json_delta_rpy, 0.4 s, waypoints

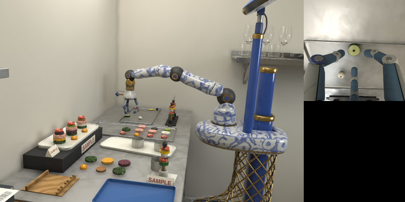R 693 -76 46, 0 0 -100, -46 -89 0, 53, tips 0 -34 147, 30 17 146, -30 17 147. Base. Camera 233 1734 498, 16 -97 -20, -98 -17 4

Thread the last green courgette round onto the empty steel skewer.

{"arm": {"position": {"x": 0.3, "y": -0.1, "z": -27.0}, "rotation": {"roll": 0.0, "pitch": -0.1, "yaw": 0.0}, "thumb": {"thumb_x": 0.0, "thumb_y": -0.1, "thumb_z": 0.0}, "index": {"index_x": -0.5, "index_y": 0.3, "index_z": -0.1}, "middle": {"middle_x": -0.1, "middle_y": 0.1, "middle_z": -0.1}}, "base": {"forward": 0.1, "left": 0.0, "turn_left": 0.0}}
